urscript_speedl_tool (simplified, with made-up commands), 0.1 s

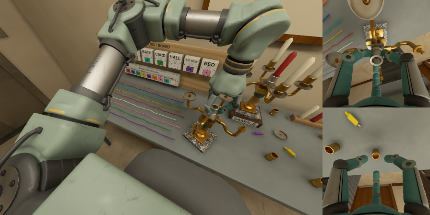R 579 405 66, 1 100 1, 47 0 -88, 45, tips 0 -31 146, 26 15 147, -27 15 147. L 189 288 263, 0 100 0, 90 0 -43, 27, tips 0 22 146, 18 -10 146, -18 -11 145. Base. Camera 498, 0 73 68, 100 0 0

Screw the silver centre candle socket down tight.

right: speedl(in_tool([0.000, 0.000, 0.000, 0.00, 0.00, 0.00]), a=5)
right: rq_move(173)
right: set_thumb([0.000, 0.000, 0.000])
right: set_index([0.000, 0.000, 0.000])
right: set_middle([0.000, 0.000, 0.000])
left: speedl(in_tool([0.000, 0.000, 0.000, 0.00, 0.00, 0.00]), a=5)
left: rq_move(238)
left: set_thumb([0.000, -0.155, -0.104])
left: set_index([-0.174, 0.100, -0.164])
left: set_middle([0.179, 0.103, -0.159])
set_base([0.000, 0.000, 0.00])
